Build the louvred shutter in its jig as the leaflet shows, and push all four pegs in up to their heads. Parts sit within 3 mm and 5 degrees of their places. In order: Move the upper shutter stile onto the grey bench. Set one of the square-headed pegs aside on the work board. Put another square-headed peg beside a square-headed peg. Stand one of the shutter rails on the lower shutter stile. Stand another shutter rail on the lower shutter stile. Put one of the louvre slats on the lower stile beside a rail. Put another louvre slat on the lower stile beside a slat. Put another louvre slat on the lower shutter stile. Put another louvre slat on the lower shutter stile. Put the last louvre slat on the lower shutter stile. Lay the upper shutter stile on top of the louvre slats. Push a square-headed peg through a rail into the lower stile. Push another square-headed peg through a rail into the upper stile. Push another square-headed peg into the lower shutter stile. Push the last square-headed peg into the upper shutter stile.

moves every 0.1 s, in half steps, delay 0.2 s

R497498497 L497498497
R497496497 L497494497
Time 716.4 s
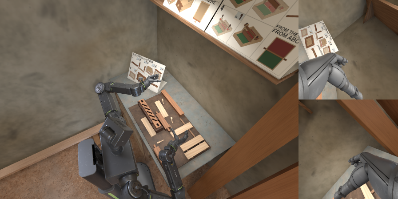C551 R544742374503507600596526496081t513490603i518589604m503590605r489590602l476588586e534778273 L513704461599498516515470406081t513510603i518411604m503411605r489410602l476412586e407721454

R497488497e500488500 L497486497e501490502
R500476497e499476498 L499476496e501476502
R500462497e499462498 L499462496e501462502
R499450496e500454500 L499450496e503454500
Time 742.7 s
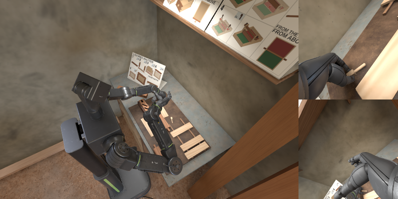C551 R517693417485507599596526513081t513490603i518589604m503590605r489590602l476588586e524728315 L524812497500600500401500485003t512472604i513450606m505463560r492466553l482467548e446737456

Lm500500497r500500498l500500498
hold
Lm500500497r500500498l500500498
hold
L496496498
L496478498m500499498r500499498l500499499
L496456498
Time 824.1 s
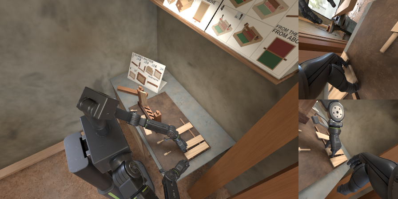C551 R547785329531594514559469575062t512502604i518576606m503576605r489577602l477575592e520711241 L557811373533593518452500588034t512494604i512431606m505463562r491467555l482467550e464749404

Lt501490500i501510499m500500497r500500497l500500498
Lt501488500i501511499l501500498
Lt500487499i501513498m500500497l501500498
Lm500500497r500500498l501499498
Lr500500498
Lt501487499m500500497r500500498l500500498
hold
Lm500500498r500500498l500500498
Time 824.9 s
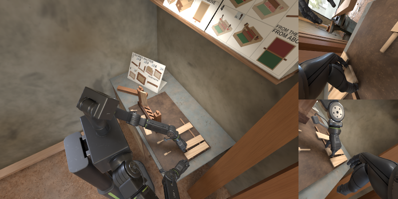C551 R547785329531594514559469575062t512502604i518576606m503576605r489577602l477575592e520711241 L557811373533593518452500588032t512493605i513433605m505463556r492467551l482467546e464749404

Lm500500498r500499498
hold
L498494501
L500480500m500499499r500499499l500499499
L502460499
L505440501501500497500
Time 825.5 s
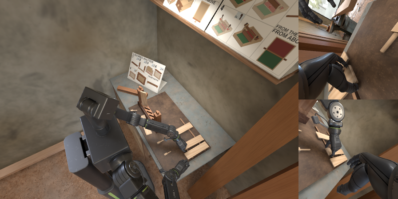C551 R547785329531594514559469575062t512502604i518576606m503576605r489577602l477575592e520711241 L557810373533593518452500588032t513493605i513433605m505463554r492466549l482467544e464749404

L509426504
L517410509501500497500r500499499l500499499
L526400513501500497500
L541394522502500496500
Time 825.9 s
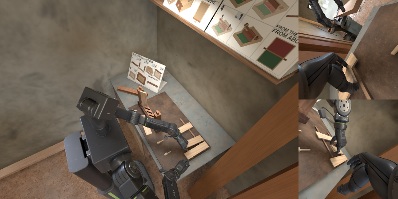C551 R547785329531594514559469575062t512502604i518576606m503576605r489577602l477575592e520711241 L558800373534592518452500588033t513493605i513433605m505462553r492465548l482466543e463749406

L553394532
L563400537502502496500
L571406542
L573406541501500495500
